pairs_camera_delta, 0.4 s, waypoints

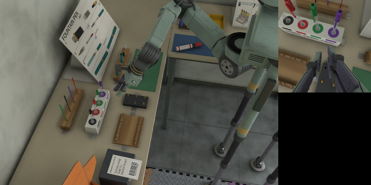R -85 -6 1267, -50 58 64, -9 -77 63, 14. Camera 1865, 0 -63 -78

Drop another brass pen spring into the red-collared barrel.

position x=+35 y=+0 z=+64 rotation rx=+0.2 ry=+0.9 rz=+1.1
